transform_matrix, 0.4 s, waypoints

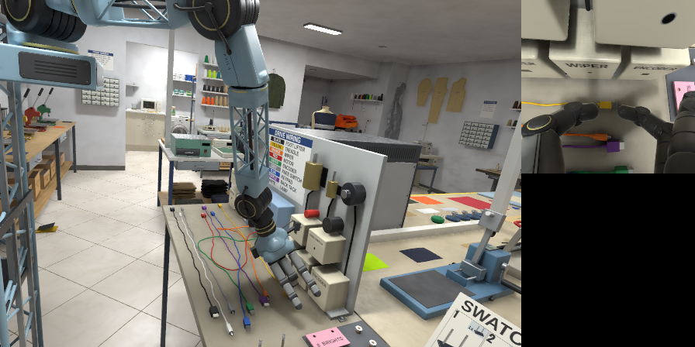R 685 -324 59, 46 -11 -88, -6 -99 9, 28, tips 0 -27 157, 30 123 159, 0 25 160, -30 125 157. Base. Camera 230 -982 565, 43 87 -24, 90 -41 11
matrix: 0.883 -0.061 0.465 0.685 -0.012 -0.994 -0.108 -0.324 0.469 0.090 -0.879 0.059; gripper: 0.028; thumb: 0.000 -0.027 0.157; index: 0.030 0.123 0.159; middle: 0.000 0.025 0.160; ring: -0.030 0.125 0.157
base: 0.000 0.000 0.000

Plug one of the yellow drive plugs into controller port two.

matrix: 0.883 -0.061 0.465 0.693 -0.012 -0.994 -0.108 -0.325 0.469 0.090 -0.879 0.016; gripper: 0.027; thumb: 0.000 -0.027 0.158; index: 0.030 0.125 0.157
